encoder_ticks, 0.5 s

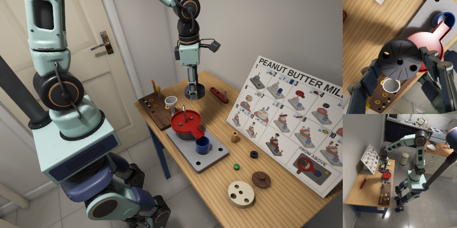R joints -4 18 -22 118 10 45 21, 428 -106 214, 1 0 -100, -70 -71 0, 77. Torso joints 410. Base. Camera 50 -575 640, 36 65 -67, 79 -59 -16
1998,2255,1796,3392,2158,2558,2289,77,410,0,0,2048

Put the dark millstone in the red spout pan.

1990,2167,1750,3511,2122,2527,2383,67,410,0,0,2048
